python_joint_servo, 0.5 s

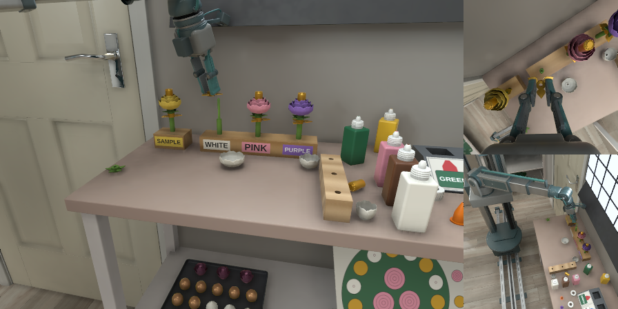R joints -52 96 127 129 3 -76 -9, 523 630 962, 16 29 -94, 88 -48 0, 17. Torso joints 615. Base. Camera 737 -37 1077, -22 90 -38, 97 23 -1
arm.servo_j([-0.911, 1.671, 0.127, 0.129, 0.056, -1.333, -0.162])
arm.gripper.move(0.017)
torso.move(0.615)
base.move(0.000, 0.000, 0.000)

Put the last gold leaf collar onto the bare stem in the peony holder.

arm.servo_j([-0.913, 1.667, 0.137, 0.139, 0.051, -1.318, -0.145])
arm.gripper.move(0.007)
